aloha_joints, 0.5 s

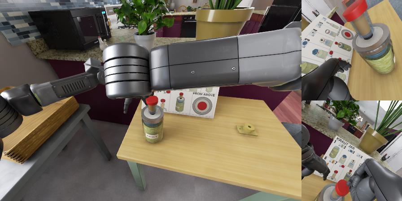R joints 132 5 -93 102 -115 100 -71, 521 56 275, 30 -1 -95, 92 -26 29, 0, tips 21 44 80, 18 46 124, 6 43 74, -10 40 66, -23 38 60. L joints 110 43 -98 84 112 -54 -29, 606 149 108, -2 0 -100, -44 90 1, 96, tips 15 12 123, 21 -106 124, 4 -106 125, -13 -106 122, -28 -105 102. Torso joints 132. Base. Camera 209 13 512, 75 12 -65, 13 -99 -3
[1.927, 0.743, -1.713, 1.462, 1.963, -0.940, -0.509, 1.00, 0.015, 0.012, 0.123, 0.021, -0.106, 0.124, 0.004, -0.106, 0.125, -0.013, -0.106, 0.122, -0.028, -0.105, 0.102, 2.311, 0.088, -1.615, 1.780, -2.000, 1.749, -1.232, 0.00, 0.021, 0.044, 0.080, 0.018, 0.046, 0.124, 0.006, 0.043, 0.074, -0.010, 0.040, 0.066, -0.023, 0.038, 0.060, 0.132, 0.000, 0.000, 0.000]

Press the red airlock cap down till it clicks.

[1.931, 0.744, -1.711, 1.463, 1.964, -0.942, -0.507, 1.00, 0.015, 0.012, 0.123, 0.021, -0.106, 0.124, 0.004, -0.106, 0.125, -0.013, -0.107, 0.122, -0.028, -0.105, 0.102, 2.525, 0.204, -1.618, 1.950, -1.787, 1.733, -1.178, 0.00, 0.021, 0.044, 0.080, 0.017, 0.047, 0.124, 0.006, 0.043, 0.074, -0.010, 0.040, 0.066, -0.022, 0.038, 0.060, 0.130, 0.000, 0.000, 0.000]
